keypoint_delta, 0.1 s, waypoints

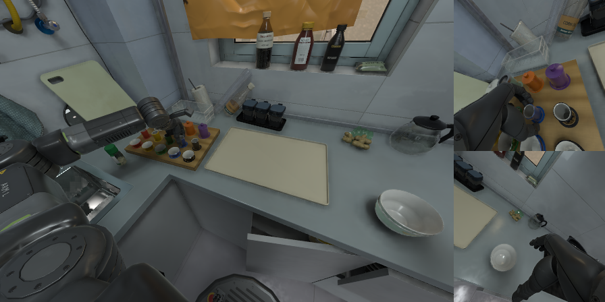R 412 218 100, 0 100 0, 52 0 85, 96, tips 15 -12 123, 21 106 124, 4 106 125, -13 107 122, -28 104 102. L -236 413 511, 2 100 0, 15 0 -99, 42, tips 15 -19 125, 24 -76 126, 7 -76 125, -10 -42 60, -21 -40 55. Base. Head 32 37. Camera 1273, -6 70 71, 100 8 0

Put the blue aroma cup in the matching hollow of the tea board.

R500500500501500500501500500 L501489500t500501500i500500500m500500500r500502504l500500501 B500500500 E498500
